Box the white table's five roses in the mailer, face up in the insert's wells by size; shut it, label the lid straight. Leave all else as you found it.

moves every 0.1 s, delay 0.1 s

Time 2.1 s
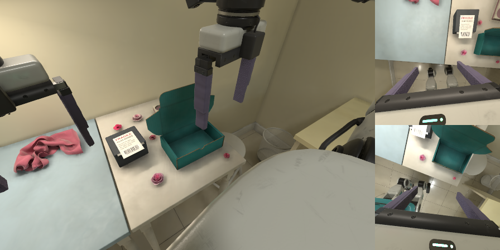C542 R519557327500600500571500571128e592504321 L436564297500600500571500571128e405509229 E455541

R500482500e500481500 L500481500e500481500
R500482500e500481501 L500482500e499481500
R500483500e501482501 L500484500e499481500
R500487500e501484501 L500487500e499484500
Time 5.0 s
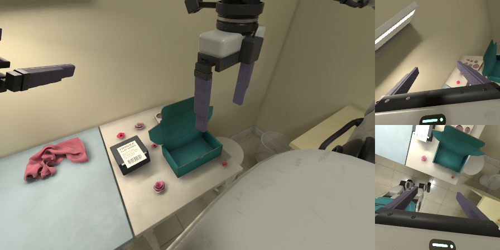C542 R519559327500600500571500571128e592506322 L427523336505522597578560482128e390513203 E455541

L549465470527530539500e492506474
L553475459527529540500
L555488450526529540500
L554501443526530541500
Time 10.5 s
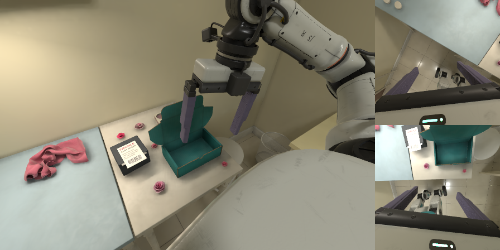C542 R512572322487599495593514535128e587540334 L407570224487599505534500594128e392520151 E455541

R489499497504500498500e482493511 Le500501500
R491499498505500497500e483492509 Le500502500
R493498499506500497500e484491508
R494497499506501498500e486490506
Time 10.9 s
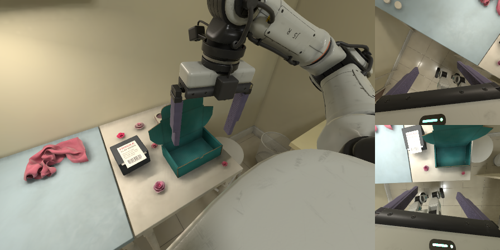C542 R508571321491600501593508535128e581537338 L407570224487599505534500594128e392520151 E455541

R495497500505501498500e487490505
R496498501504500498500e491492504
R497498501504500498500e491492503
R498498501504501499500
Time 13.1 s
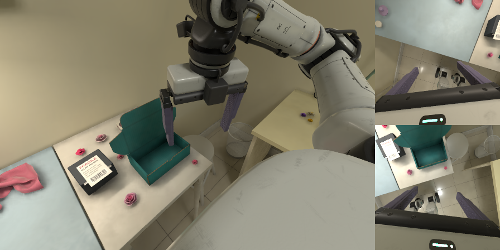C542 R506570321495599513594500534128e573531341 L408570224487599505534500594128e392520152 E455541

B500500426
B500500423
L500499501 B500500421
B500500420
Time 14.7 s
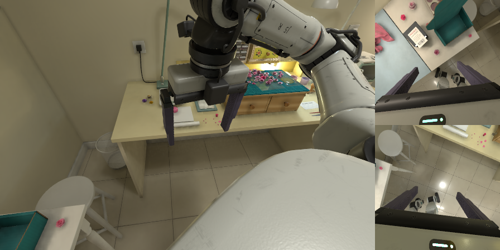C542 R506570321495599513594500534128e573531341 L408570224487599504534500594128e392520152 E455541

L500500499 B500500462
B500500469
B500500477
B500500484
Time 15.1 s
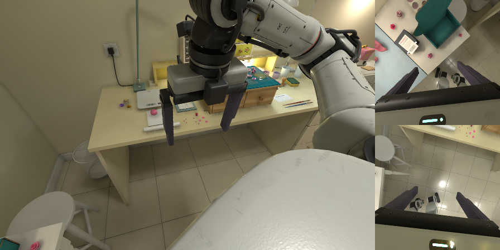C542 R506570322495599513594500534128e574531340 L408570224487599505534500594128e391520153 E455541

R499500500 L499500499 B500500492
B504500498
B513500501
B525500500
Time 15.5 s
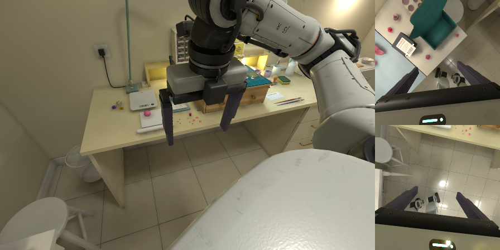C541 R505570322495599513594500534128e572531341 L407570224487599505534500594128e392521152 E455541

R498501502500500500500 B538500500
L499501502 B548500500
B556500500
R500500500 B560500499
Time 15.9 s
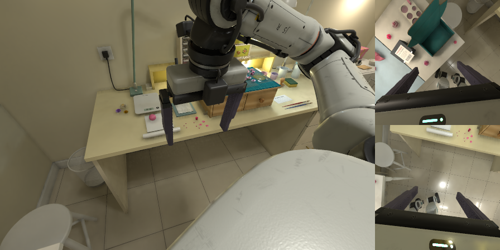C541 R505570322495599513594500534128e573531341 L407570224487599505534500594128e392521152 E455541

B562500500
B561500500
R500500500 B558500500
B552500500
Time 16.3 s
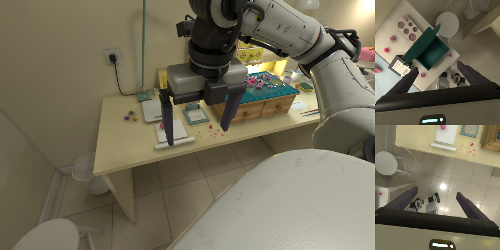C542 R506570321495599513594500534128e573531341 L407570224487599505534500594128e392520151 E455541

B544500500
B534500500
B521500500
B509500500
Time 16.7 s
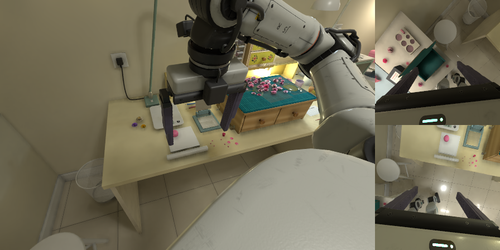C542 R506570321495599513594500534128e573531340 L408570224487599504534500594128e392520151 E455541

B501500504
B499500512
B499500521
L499500500 B500500530
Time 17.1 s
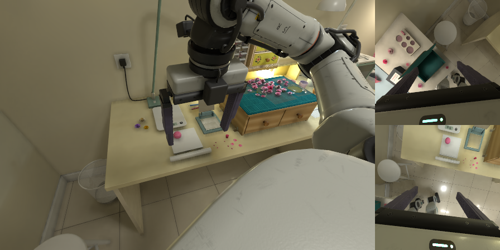C542 R505570322495599513594500534128e571531341 L407570224487599505534500594128e392520150 E455541

R499500500 B501500538
L500500499 B501500546
B500500554
B500500560
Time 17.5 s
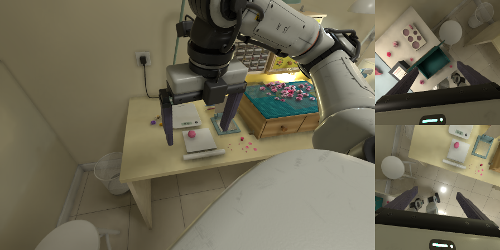C542 R505570321495599513594500534128e570531342 L407570224487599505534500594128e393521148 E455541

L500500499 B500500566
R499500500 B500500570
B500500574
B500500578
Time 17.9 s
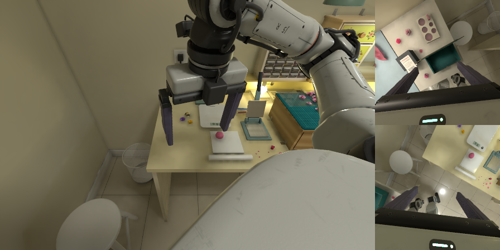C542 R505570321495599513594500534128e569531343 L407570223487599505534500594128e394521147 E455541

B500500580
B500500580
B500500580
B500500579
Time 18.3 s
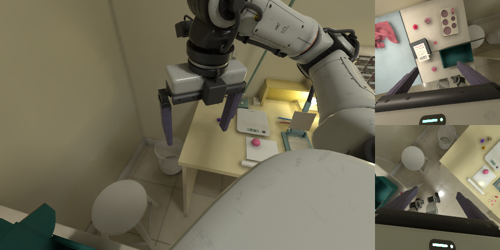C542 R505570322495599513594500534128e572531341 L407570223487599505534500594128e392521151 E455541

B500500577
B500500573
B500500569
B500500564
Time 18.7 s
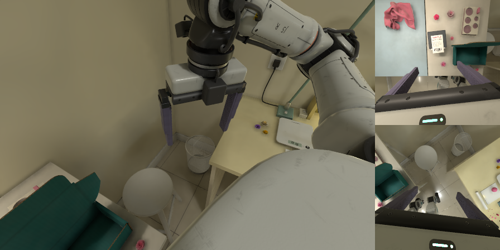C542 R505570322495599513594500534128e569531343 L407570223487599505534500594128e394521148 E455541

B500500558
B500500551
R501500500 B500500543
B500500535
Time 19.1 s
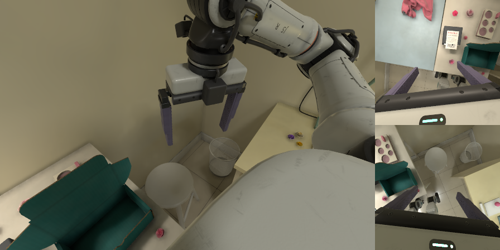C542 R505570322495599513594500534128e571531342 L407570223487599505534500594128e393521149 E455541

B500500527
L500500501 B500500518
B500500509
R501500500 L501500501
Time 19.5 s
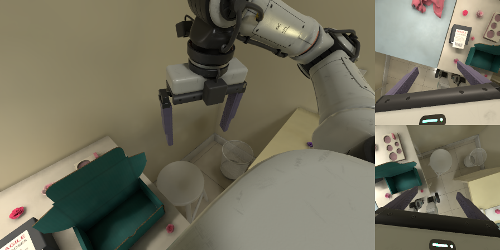C542 R505570322495599513594500534128e572531341 L407570224487599505534500594128e392521151 E455541

hold
hold
hold
E503501
E520505
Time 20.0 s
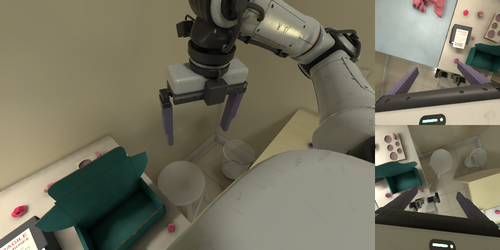C542 R506570321495599513594500534128e573531341 L408570224487599505534500594128e392520152 E455541

E549513
E584522
E612529
E629534
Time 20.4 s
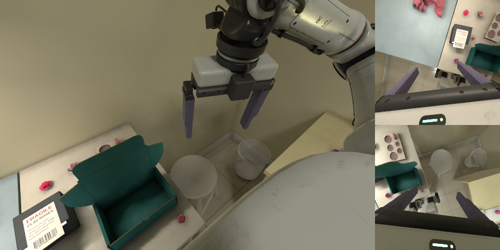C545 R527569318498599514599500511128e597529321 L409569246489599508555500583128e377519180 E469545

E630534
E616530
E588523
E552514
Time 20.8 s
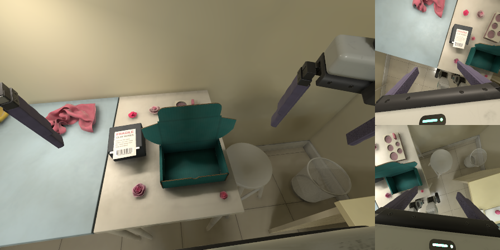C553 R569566293506599513591500458128e630527260 L430566293494599512590500543128e368516252 E500553

hold
hold
hold
hold
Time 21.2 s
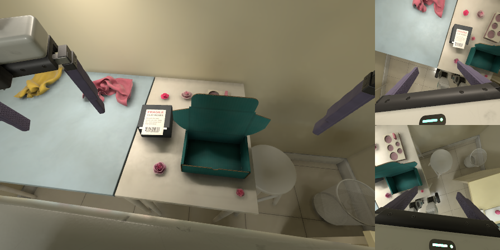C555 R576565285507599512585500447128e633526244 L438566301496599513595500531128e372516269 E507555

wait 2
B500500498
B500500490
B500500475
L501500500 B500500459
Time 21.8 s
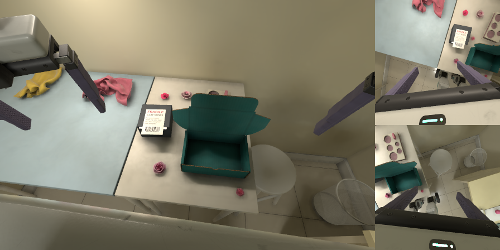C555 R576565284507599512585500447128e633526243 L439566302496599513595500531128e372516270 E507555

R501500499 B500500447
R501500499 B500500438
L501500501 B500500433
B500500433
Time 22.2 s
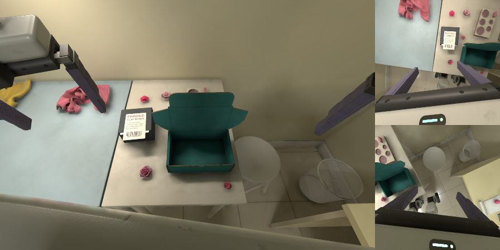C555 R576565284507599512585500447128e633526239 L439566302496599513595500531128e374516273 E507555

L500500500 B500500437
B500500446
B500500458
B500500473
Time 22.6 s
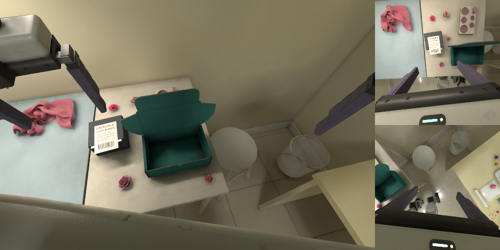C555 R576565284507599512585500447128e633526243 L439566302496599513595500531128e372516270 E507555

L499500500
R499500501
L499500499
hold
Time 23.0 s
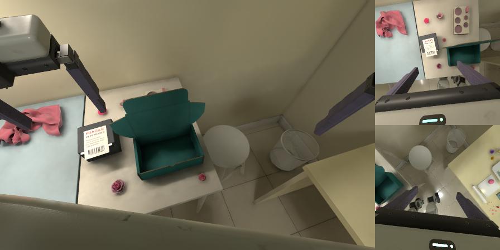C555 R576565285507599512585500447128e633526243 L439566302496599513595500531128e372516270 E507555

hold
hold
hold
L502506511499490499460
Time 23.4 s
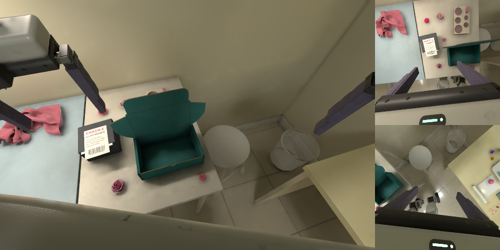C555 R576565284507599512585500447128e633526243 L439566301496599513595500531128e372516270 E507555

L504513523497479499460
L506517530496473498460
L507518533496470497460
L507518534497468497460
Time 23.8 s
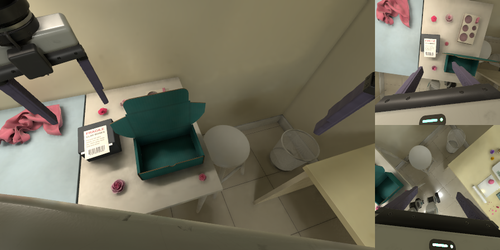C555 R576565284507599512585500447128e632526243 L440571312495600507580500560088e375515275 E507555

L508519535498468497460e514498518
L509520535498468496460
L509520535499468496465
L510520534500468495500
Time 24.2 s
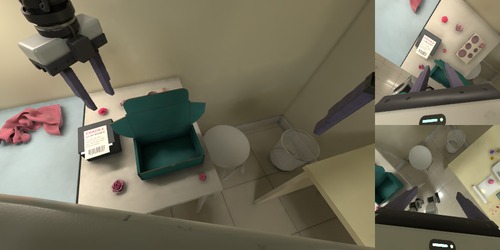C555 R576565284507599512585500447128e632526243 L444580327498600500543501590048e382515284 E507555

L511520534500468495500
L512521534500468495500
L513522534501468495500
L515522533502468495500e514505513
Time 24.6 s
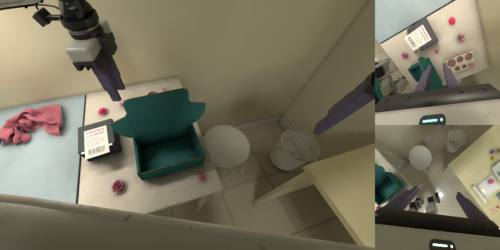C555 R576565284507599512585500447128e632526243 L450591344506600500489501599036e390520293 E507555

L516522533503469495500
L517521534503469495500
L517521533503468496500
L518520534504468496500
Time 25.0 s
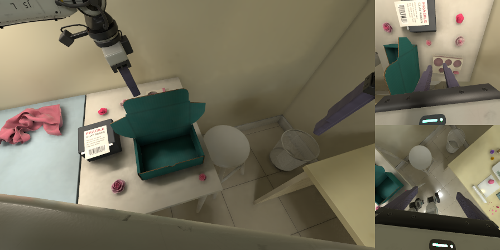C555 R576565284507599512585500447128e633526243 L456599356511599506449501586036e395522298 E507555

L518519534505468496500
L518519534505468496500
L518519535505468497500
L517519535505468498500
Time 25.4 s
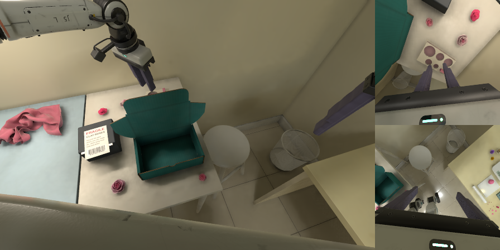C555 R576565284507599512585500447128e633526243 L464609373510598517412500547036e409528306 E507555

L517519534506468498500e535509513
L516521532506468499500e540511512
L515522530506468499500e544514511
L511523524505472500500
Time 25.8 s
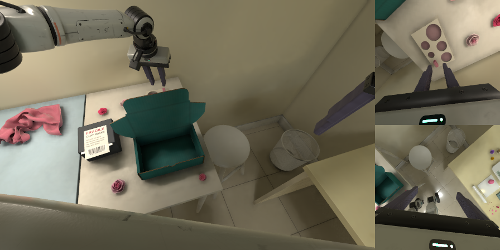C555 R576565284507599512585500447128e633526244 L470617385501597526400500506036e422531311 E507555

L507521517505477500500
L504513509503487500500
L501504503502496500500
hold
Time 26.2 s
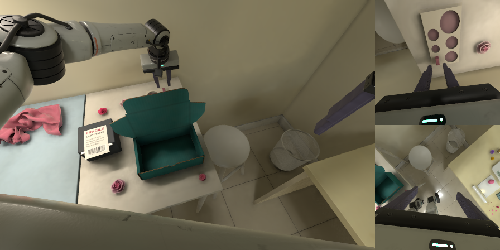C555 R576565284507599512585500447128e632526243 L473625391494595530402500479036e436538312 E507555

hold
L500513500
L499526499
L499526499
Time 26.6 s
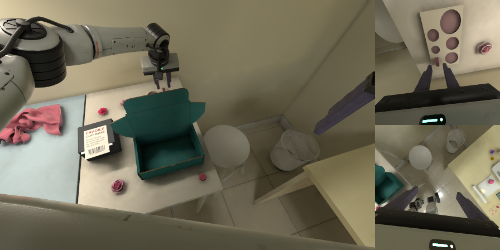C555 R576565285507599512585500447128e632526244 L472628391494595530402500479036e436539312 E507555

L499517500
L500509500
hold
hold
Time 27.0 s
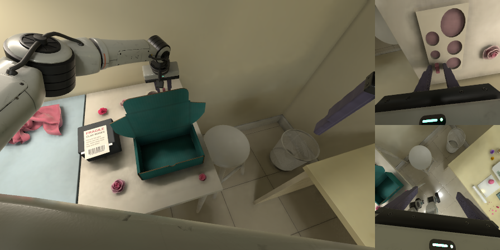C555 R576565284507599512585500447128e632526243 L472635391494595530402500479036e438544312 E507555

L500500500500500500473
hold
hold
hold
L500500500500500500496
